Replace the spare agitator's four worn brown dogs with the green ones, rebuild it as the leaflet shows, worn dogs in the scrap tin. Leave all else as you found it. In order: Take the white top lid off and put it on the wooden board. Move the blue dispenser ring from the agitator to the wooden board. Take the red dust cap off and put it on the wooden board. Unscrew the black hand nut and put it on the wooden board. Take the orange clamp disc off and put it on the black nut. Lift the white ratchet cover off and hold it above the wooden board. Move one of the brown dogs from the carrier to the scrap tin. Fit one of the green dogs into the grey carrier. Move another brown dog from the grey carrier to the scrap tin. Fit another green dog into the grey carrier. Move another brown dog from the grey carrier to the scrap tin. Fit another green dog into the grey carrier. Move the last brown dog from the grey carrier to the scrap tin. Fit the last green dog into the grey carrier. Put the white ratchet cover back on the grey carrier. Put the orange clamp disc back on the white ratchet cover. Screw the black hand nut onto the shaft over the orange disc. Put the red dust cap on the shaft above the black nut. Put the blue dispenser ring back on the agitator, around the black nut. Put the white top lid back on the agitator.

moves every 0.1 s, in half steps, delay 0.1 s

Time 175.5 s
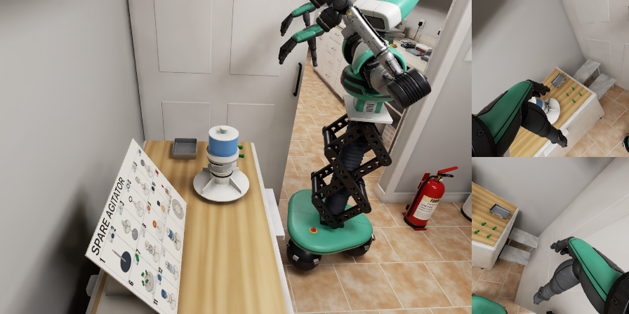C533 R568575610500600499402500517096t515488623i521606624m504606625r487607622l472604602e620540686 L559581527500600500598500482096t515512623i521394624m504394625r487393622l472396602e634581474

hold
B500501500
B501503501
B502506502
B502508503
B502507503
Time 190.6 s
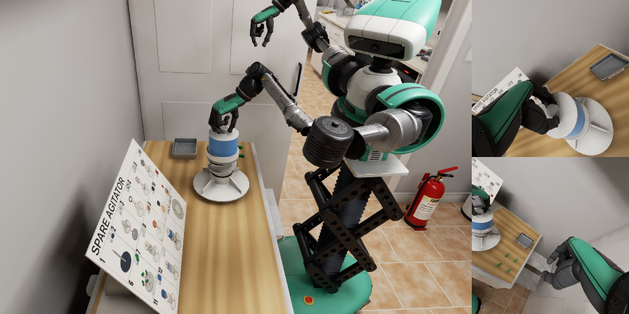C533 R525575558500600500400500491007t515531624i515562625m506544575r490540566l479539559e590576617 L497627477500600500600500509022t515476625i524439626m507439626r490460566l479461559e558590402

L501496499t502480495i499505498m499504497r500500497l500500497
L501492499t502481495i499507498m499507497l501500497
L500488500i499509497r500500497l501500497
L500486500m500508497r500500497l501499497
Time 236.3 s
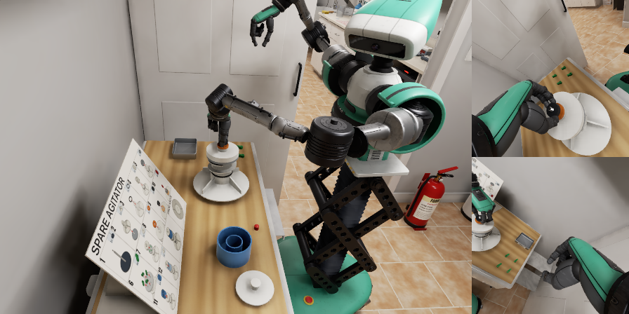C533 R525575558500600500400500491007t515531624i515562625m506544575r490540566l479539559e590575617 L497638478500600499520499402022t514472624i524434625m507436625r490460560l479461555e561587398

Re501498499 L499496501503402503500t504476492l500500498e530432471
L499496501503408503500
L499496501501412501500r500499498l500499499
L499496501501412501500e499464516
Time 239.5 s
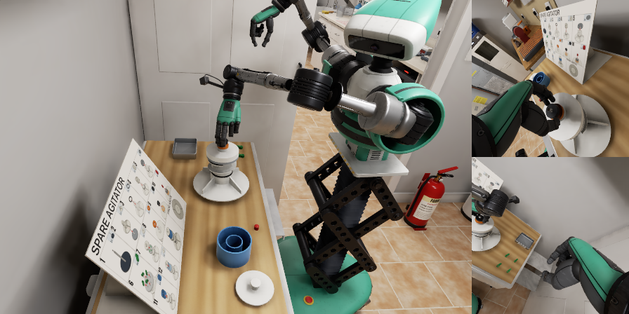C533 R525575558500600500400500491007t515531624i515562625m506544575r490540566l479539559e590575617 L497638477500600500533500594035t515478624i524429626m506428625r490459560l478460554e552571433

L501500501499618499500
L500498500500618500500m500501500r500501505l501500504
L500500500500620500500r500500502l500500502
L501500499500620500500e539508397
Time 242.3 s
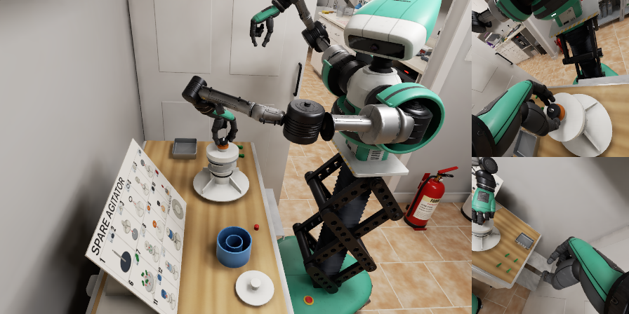C533 R525575559500600500400500491007t515531624i515562625m506544575r490540566l479539559e590575617 L497638478500600500423500437034t515478624i524429626m506429625r490460566l478461559e549592429

Lt500491500i500506500m500509500
Lt500490500i500506500m500506500
L500500500t500501500i500506500m500504500
Lt501495498i499503499
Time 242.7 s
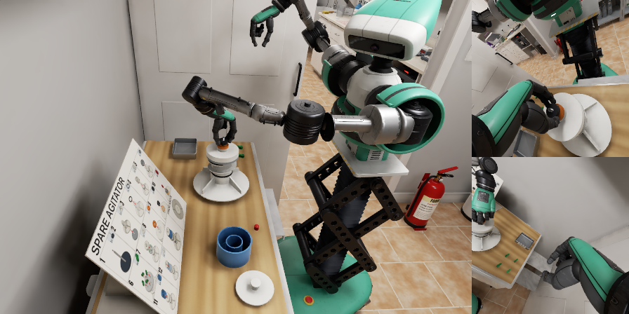C533 R525575558500600500400500491007t515531624i515562625m506544575r490540566l479539559e590575617 L497638478500600500423500437026t515475625i524434626m506434625r490460566l478461559e549592429

L501500501500492500500t501485496i499507498m500506498r500499498l501500499
L499500499499454501500t502475493i498510497m500510496r500500497l501500497e511498439
L499500499500412503500t502480495i499508498m500507497
L499500499501386501500t502480494i498509497m499508497r500500497e545496367
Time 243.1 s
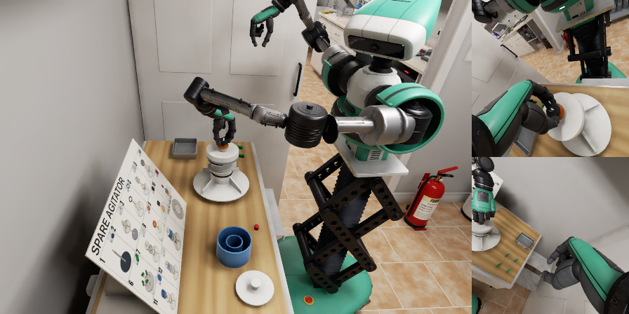C533 R525575559500600499400500491007t515531624i515562625m506544575r490540566l479539559e590576617 L497638478500600498444498417023t514473624i524435626m507436625r490460563l479461557e551592418

L499498499504380501500t503478493i498511496m499510496r500500497l500500498
L499498499503380503500t503476492i498513496m499511496l500500498e556472396
L497498500503384503500t503475492m500512495r500500497l500499498
Re499500499 L497496500501394501500l501499498e542440449
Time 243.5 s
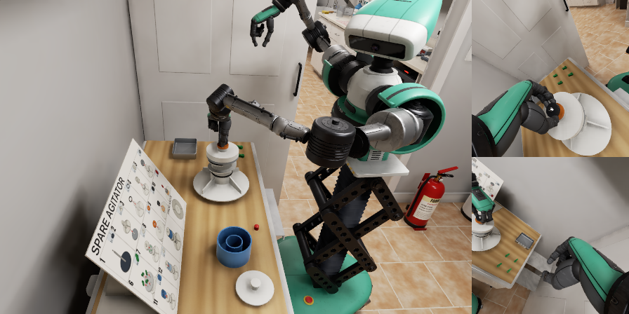C533 R525575558500600500400500491007t515531624i515562625m506544575r490540566l479539559e590575617 L497638478500600499522499402022t515473624i524435625m506436625r490460560l479460554e561587397

L497496500503404503500r500499497l500499498
L499496501503408503500
L499496501501410501500
L497496503501410501500r499499499l500499498e496464519
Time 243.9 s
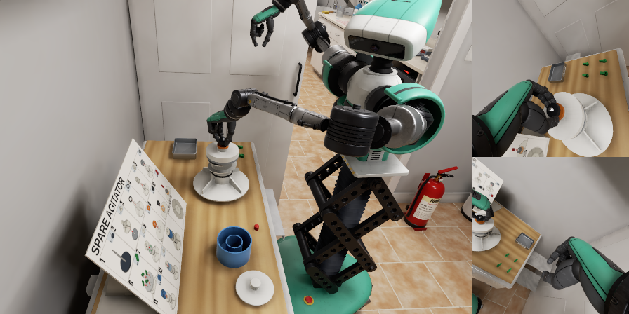C533 R525575558500600500400500491007t515531624i515562625m506544575r490540566l479539559e590575617 L498638478500600500576500436022t514473624i524435625m506436625r490459558l479459552e566575395

L497496503500406500500e484484529
L497496503501396501500
L497496503501386501500t504474491r500499499
L497494503500380500500e459478588
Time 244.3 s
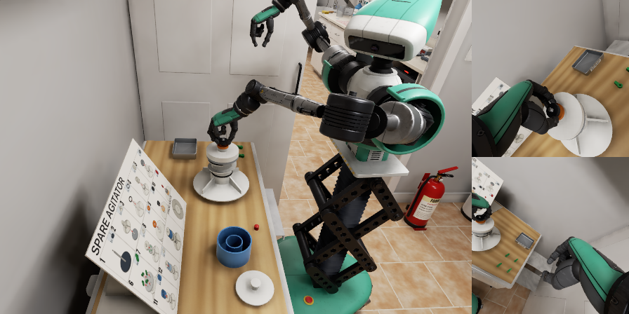C533 R525575558500600500400500491007t515531624i515562625m506544575r490540566l479539559e590575617 L498638477500600500600500500022t514473624i524436625m506436625r490458557l478458551e561572402

L497496503500378500500
L497496503499378501500e460496607
L500496503499378499500e466504610
L500496503499378499500e474510607
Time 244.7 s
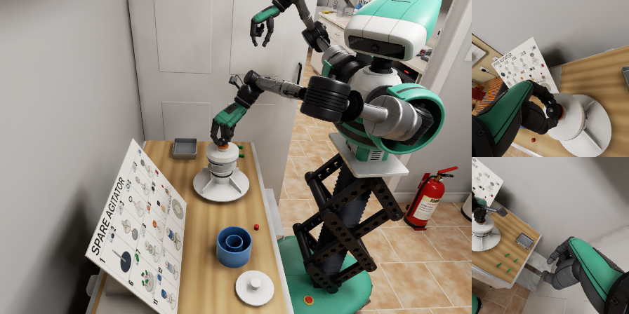C533 R525575558500600500400500491007t515531624i515562625m506544575r490540566l479539559e590575617 L497638477500600501568500574022t512473624i524436625m506436625r490458556l478458551e554571422

L501496501499378499500t507474491r500499499
L501496501500380500500
L501498501501380499500e486544585
L503498500500378497500e497524593
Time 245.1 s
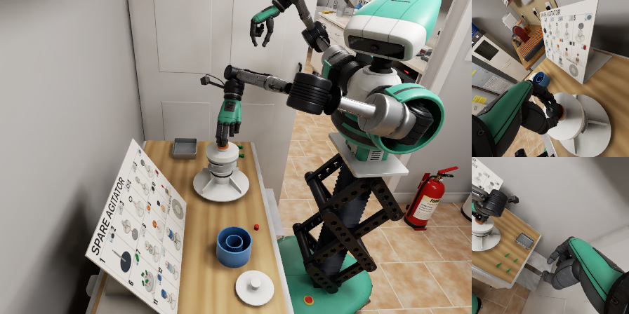C533 R525575558500600500400500491007t515531624i515562625m506544575r490540566l479539559e590575617 L497638477499600500492500600022t513473624i524436626m506435625r490457556l478458551e550577440

Re497504500 L503496500500400497500e506502585
L501496501501444499500
hold
L500496500501496499500
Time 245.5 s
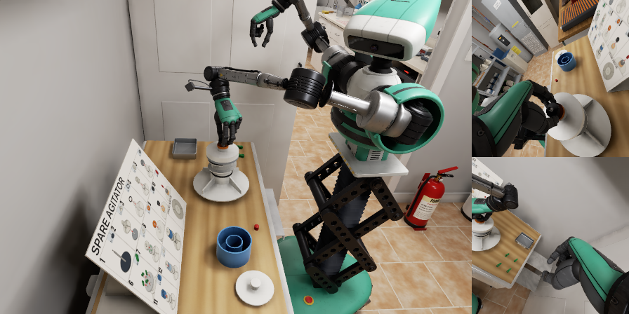C533 R525575559500600499400500491007t515531624i515562625m506544575r490540566l479539559e590576617 L497638477499600499448500586022t514473624i524435626m506435625r490457556l478458551e551578450

hold
hold
Lt505479494i498511497m499510496
Lt502492499i499504499m500504499
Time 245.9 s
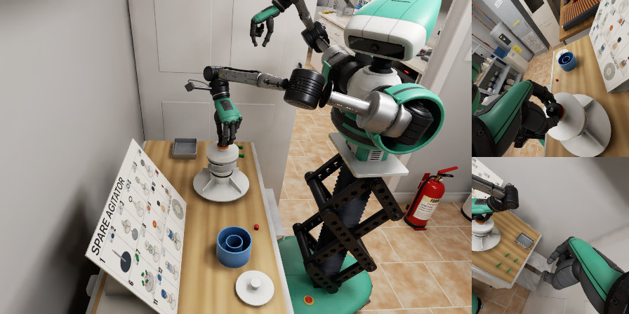C533 R525575559500600500400500491007t515531624i515562625m506544575r490540566l479539559e590576617 L497638477499600499448501585022t514473624i524435626m506435625r490457556l478458551e551578451

L501496499t500501500i500499500m500499500
L501496499503508497500t500501500i500499500
L501500499501546496500t500501500i500498500m500498500e497492465
L501500501500588497500t500501500i500498500m500498500e498484435
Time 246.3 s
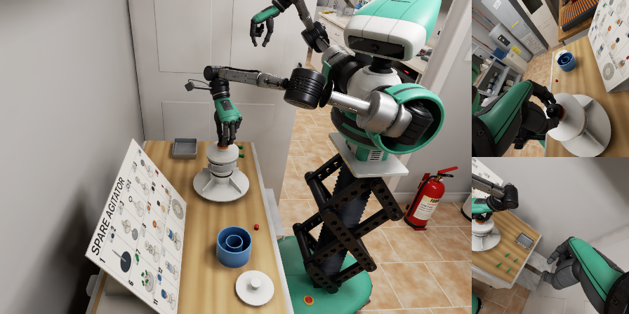C533 R525575559500600500400500491007t515531624i515562625m506544575r490540566l479539559e590576617 L497638477500600499458501591027t514476625i524433626m506434625r490457556l478458551e550577448

L500498503500614500500t500504500i500495500m500495500r500501501l500500501
L500498503500620500500t501503500m501495500r500502504l500501504
L501496501500620500500m500497500r500503505l501503504
L501498501499620499500t501500500m500499500r500501506l500501504
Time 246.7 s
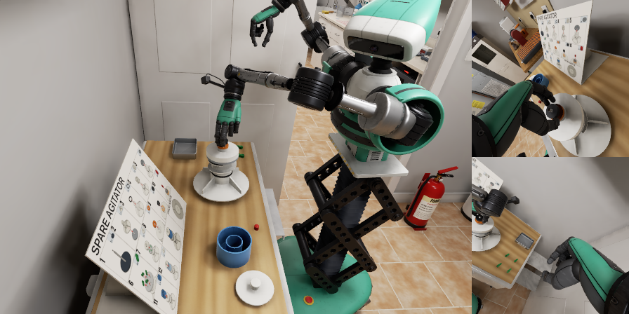C533 R525575558500600500400500491007t515531624i515562625m506544575r490540566l479539559e590576617 L497638477500600500537500593035t514478625i524429626m506428625r490459559l478460554e552571432

L501498501499618499500
L501500501500618500500r500500502l500500502e531488400
L500500500500618500500r500500502
L500500500500620500500r500500502l500500502e541506401
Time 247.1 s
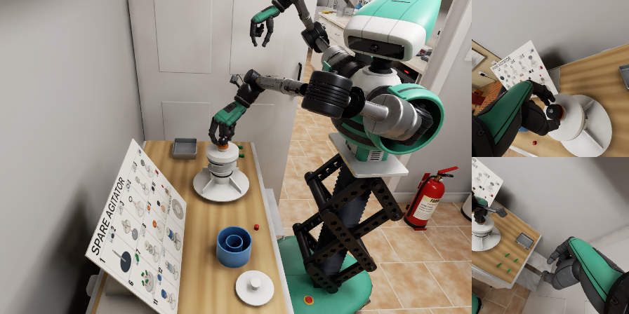C533 R525575558500600500400500491007t515531624i515562625m506544575r490540566l479539559e590576617 L497637478500600499593500536035t515478625i524428626m506428625r490460563l478460556e558568412

L501502499499618499500r500500502l500500502
L500502497501614499500r500500502
L500502497501604499500l501500501e526532443
L498502496501594499500l501500501
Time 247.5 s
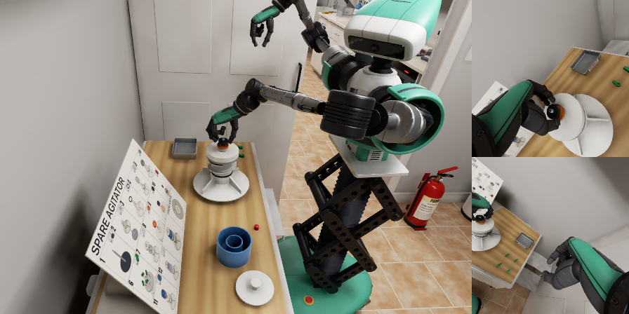C533 R525575558500600500400500491007t515531624i515562625m506544575r490540566l479539559e590576617 L497637478500600499591500459035t515478625i524428626m506428625r490460565l478460558e565573397

L499502499501590499500r500500501
L499504499501588499500
L499504499500588497500
L501504499501592496500
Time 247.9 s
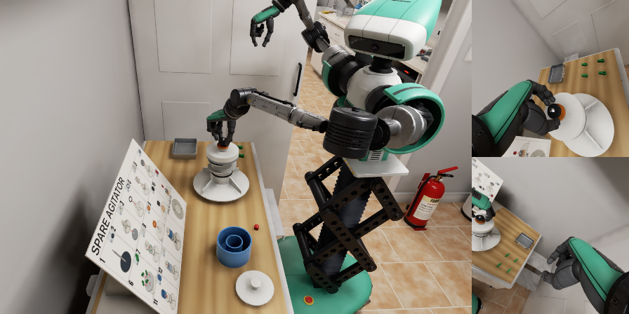C533 R525575558500600500400500491007t515531624i515562625m506544575r490540566l479539559e590576617 L497637478499600499550499414035t515478625i524428626m506428625r490460566l479460559e564582394

L503502500501602496500
L501502501500612497500
L501502501500618497500
L503502503500620497500e446514616
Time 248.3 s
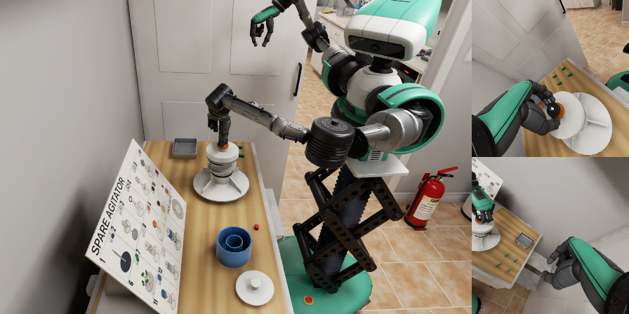C533 R525575558500600500400500491007t515531624i515562625m506544575r490540566l479539559e590576617 L497637477499600499479499402035t515478625i524428626m506428625r490460566l479460559e556591406

L503500503500622497500
L504498504500600497500
L504498504498556496500
hold
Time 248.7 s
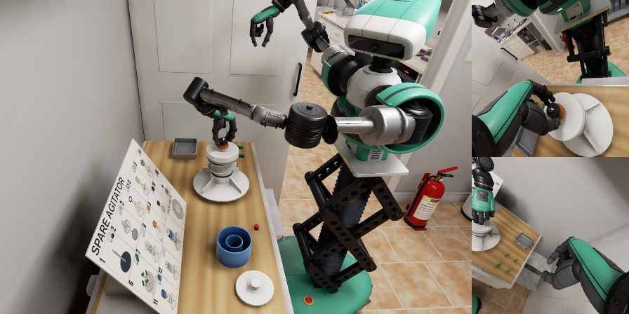C533 R525575559500600500400500491007t515531624i515562625m506544575r490540566l479539559e590576617 L497637478500600501424501436035t515478625i524428626m506428625r490460566l479460559e549592427

L503500497497504500500
L503500497
hold
hold
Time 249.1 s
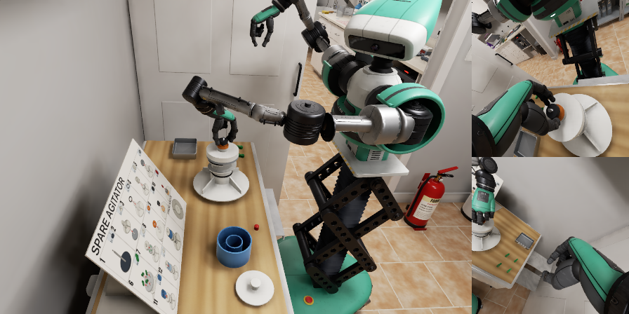C533 R525575558500600500400500491007t515531624i515562625m506544575r490540566l479539559e590576617 L498637478500600500422500437035t515478625i524428626m506428625r490460566l479460559e549592428

hold
hold
L500500500
hold
hold
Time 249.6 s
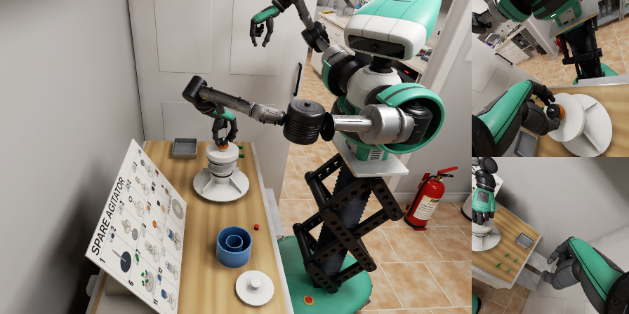C533 R525575558500600500400500491007t515531624i515562625m506544575r490540566l479539559e590576617 L497637478500600500422500437035t515478625i524428626m506428625r490460566l479460559e549592429

hold
Lt500494500i500507500m500505500
L499500501
Lt500499500i500507500m500505500
Li500505500m500505500
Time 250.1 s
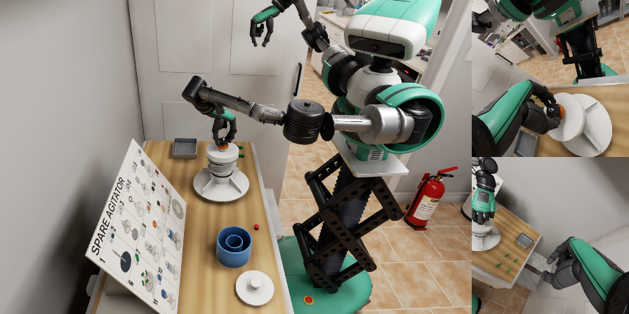C533 R525575558500600500400500491007t515531624i515562625m506544575r490540566l479539559e590576617 L497637478500600500422500437027t515476625i524434626m506433625r490460566l479460559e549592429

Li500502499m500505500
L501500501500492500500t501488497i499506498m500503498r500500499
L499500499499452501500t502477494i498509497m500506497r500500497l500500498e512498435
L497498497500410503500t503470490i498513496m500509495
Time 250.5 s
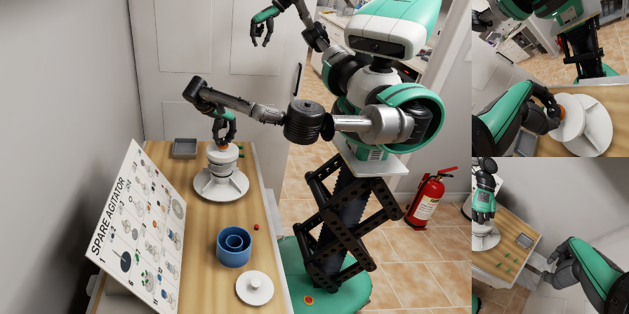C533 R525575559500600500400500491007t515531624i515562625m506544575r490540566l479539559e590576617 L497638478500600499430499428024t515475624i524436626m506436624r490459565l479460559e550592425

L500498497501386501500t503474492i498512496m500508496r500500497l501500497e544496366
L500498497504380501500t503474491i497515495m500509496r500500497
L500496500503380500500t504475492m499510496r500500497l501499498e553474399
L499496501501384501500r500500497l500500498
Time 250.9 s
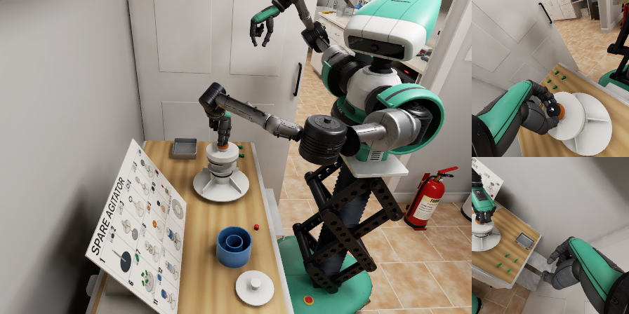C533 R525575558500600500400500491007t515531624i515562625m506544575r490540566l479539559e590576617 L497638478500600499503499400022t514473624i524436626m506436624r490460562l479460556e559589401

Re500500500 L500496503503394503500r500500497l500500498e542438449
L500494503503404503500
L500494503503410503500t504474491m500508496r500499497l500499498
L499494504501410501500
